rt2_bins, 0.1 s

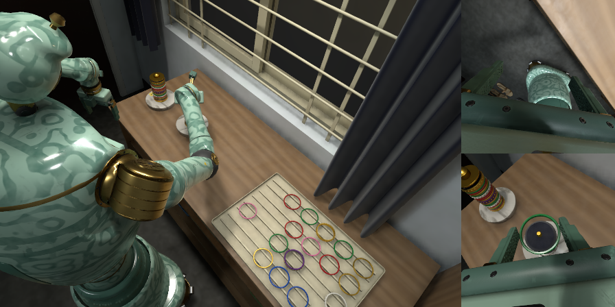R 660 17 171, 64 37 -68, 50 -87 0, 67. L 423 279 165, 1 0 -100, 17 -98 0, 110. Base. Camera -132 -501 980, 58 23 -78, 42 -90 5

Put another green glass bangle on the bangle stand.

0 128 128 124 128 128 128 108 128 128 128 128 128 128 0 128 128 128
